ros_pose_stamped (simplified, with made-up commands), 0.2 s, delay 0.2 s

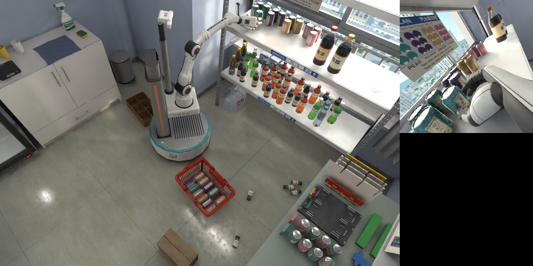R 769 353 1141, 67 65 -35, 70 -72 0, 45, tips 22 33 176, 34 99 178, 9 99 178, -14 57 94, -31 56 84. Base. Camera -108 -1609 2333, 11 58 -81, 98 -19 1
pose: {position: {x: 0.7690, y: 0.3529, z: 1.1415}, orientation: {x: -0.761, y: -0.308, z: -0.528, w: 0.215}}
gripper: {position: 0.0447}
thumb: {thumb_x: 0.0215, thumb_y: 0.0333, thumb_z: 0.1762}
index: {index_x: 0.0339, index_y: 0.0995, index_z: 0.1778}
middle: {middle_x: 0.0088, middle_y: 0.0992, middle_z: 0.1776}
ring: {ring_x: -0.0142, ring_y: 0.0570, ring_z: 0.0937}
little: {little_x: -0.0307, little_y: 0.0559, little_z: 0.0845}
base: {forward: 0.0000, left: 0.0000, turn_left: 0.000}

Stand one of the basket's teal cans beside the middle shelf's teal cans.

pose: {position: {x: 0.7934, y: 0.3770, z: 1.1415}, orientation: {x: -0.760, y: -0.308, z: -0.530, w: 0.215}}
gripper: {position: 0.0370}
thumb: {thumb_x: 0.0215, thumb_y: 0.0393, thumb_z: 0.1753}
index: {index_x: 0.0329, index_y: 0.0965, index_z: 0.1768}
middle: {middle_x: 0.0088, middle_y: 0.0972, middle_z: 0.1776}
ring: {ring_x: -0.0142, ring_y: 0.0570, ring_z: 0.0897}
little: {little_x: -0.0297, little_y: 0.0559, little_z: 0.0805}
